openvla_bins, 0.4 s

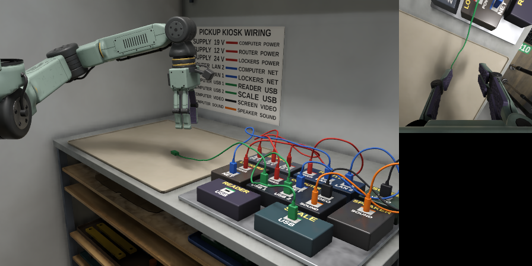R -30 -36 1038, 8 97 24, -44 25 -87, 56. Base. Camera 1207, -1 -96 -28

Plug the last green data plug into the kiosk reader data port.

110 126 179 144 169 164 139 128 128 128
